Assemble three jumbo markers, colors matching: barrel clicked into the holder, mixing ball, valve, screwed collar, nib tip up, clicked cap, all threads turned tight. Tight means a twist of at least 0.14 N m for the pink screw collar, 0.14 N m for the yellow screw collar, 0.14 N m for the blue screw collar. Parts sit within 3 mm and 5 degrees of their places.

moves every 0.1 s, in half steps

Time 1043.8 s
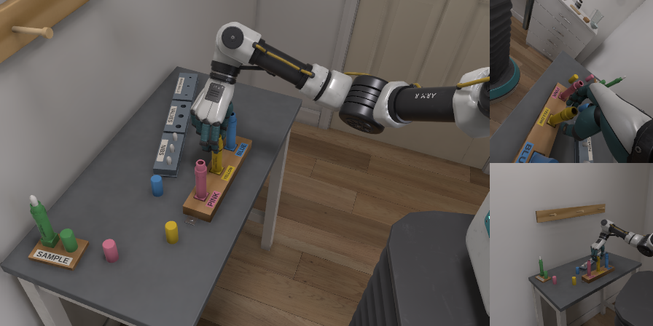C545 R496680440500600499467499406036t515521625i524573626m507573626r490540566l479539560e571642429

R502496498502480500500
R504496500502496500500
hold
hold
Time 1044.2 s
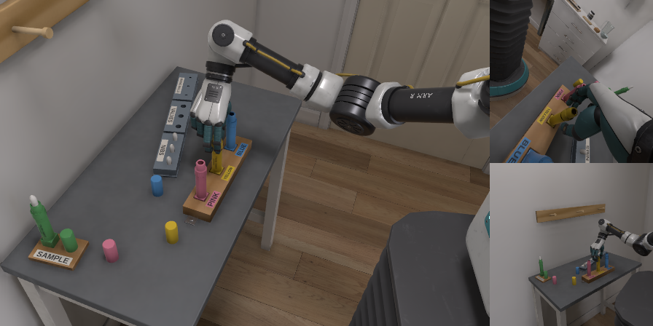C545 R496680440500600500476500403036t515521625i524573626m507573626r490540566l479539560e567642427

Rt500506500i499494500m500494500
hold
Rt500506500i500494500m500494500
Rt500506500i500494500m500494500
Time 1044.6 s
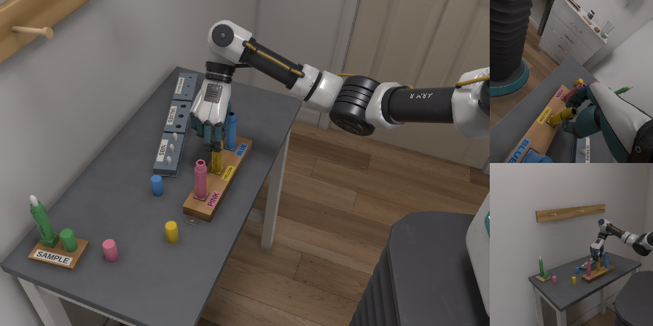C545 R496680440500600500475500403024t515527625i524567626m507567626r490540566l479539560e567642427

Rt500505500i500494500m500494500
Rt500503500i500499500m500494500
Rt500505499i500497499m499498499
Rt501510497i499496498m499497497r500501498l500501498
Rt501512496i499494498m499496497r500500497l501500497
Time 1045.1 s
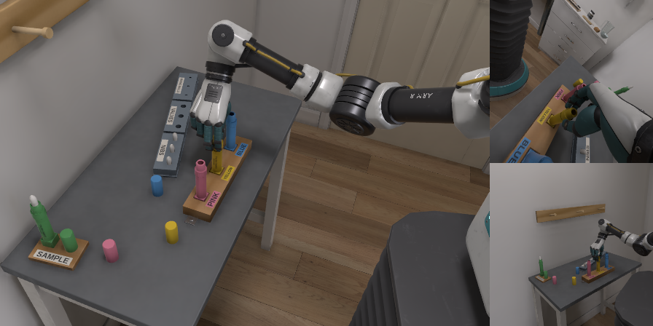C545 R496680440500600500475500403020t515529625i524565626m506564626r490540565l479539559e567642427

R502496498l501500497
R502496498500510500500t501510497m500495498r500500497l501500497
R502496498500538500500r500500497
R502496500500568500500l500500498
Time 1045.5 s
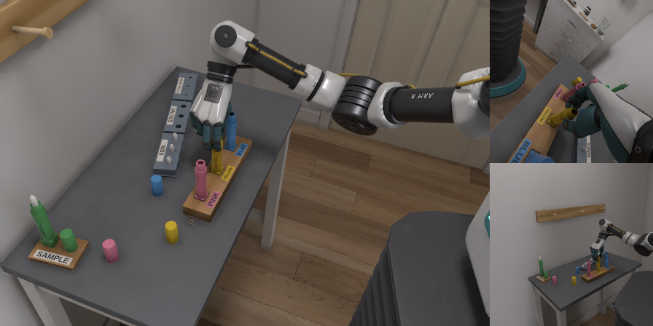C545 R496681440501600500466500406019t515530624i524564625m506564625r491540561l479539556e571642429

R504496500500590502500t501511497r500500497l500500498
R504496498500598502500m500494498l500500498
R504496498500600500500r500501497l500501498
R502496496500598500500t502511497l500501498
